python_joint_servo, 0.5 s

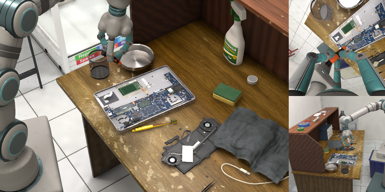R joints -45 11 19 80 7 77 99, 422 344 237, -18 -2 -98, 55 -83 -8, 19, tips 0 -18 177, 17 9 177, -17 11 178. Camera 193 -957 1361, 18 68 -71, 96 -28 -3
arm.servo_j([-0.777, 0.195, 0.340, 1.403, 0.114, 1.343, 1.726])
arm.gripper.move(0.019)
arm.move_thumb(0.000, -0.018, 0.177)
arm.move_index(0.017, 0.009, 0.177)
arm.move_middle(-0.017, 0.011, 0.178)

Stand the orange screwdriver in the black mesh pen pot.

arm.servo_j([-0.845, 0.618, 0.198, 0.964, 0.330, 1.709, 1.813])
arm.gripper.move(0.004)
arm.move_thumb(0.000, 0.000, 0.167)
arm.move_index(-0.005, -0.001, 0.163)
arm.move_middle(0.005, -0.007, 0.161)
